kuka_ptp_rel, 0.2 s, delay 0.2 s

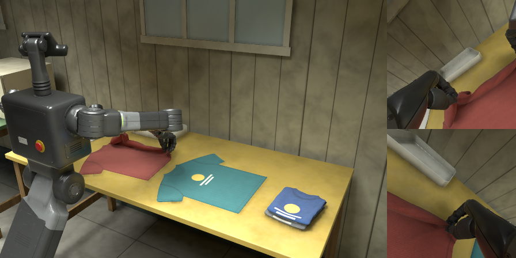R joints 79 27 -107 82 -142 52 -99, 587 -119 41, 5 0 -100, 100 0 5, 0, tips 16 39 125, 22 52 126, 8 51 126, -13 47 122, -27 49 109. L joints 41 33 -54 109 7 -75 58, 534 130 115, 28 0 -96, -96 -1 -28, 0, tips 14 -40 125, 22 -49 125, 5 -50 126, -13 -47 122, -28 -49 110. Torso joints 338. Base. Camera -828 -1163 905, 78 48 -39, 52 -86 -2

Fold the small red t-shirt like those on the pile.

R: PTP_REL {A1 -0.07, A2 1.06, A3 0.09, A4 2.25, A5 -1.60, A6 0.74, A7 1.49}
L: PTP_REL {A1 -1.95, A2 1.22, A3 -1.24, A4 2.75, A5 -3.10, A6 -0.19, A7 2.25}
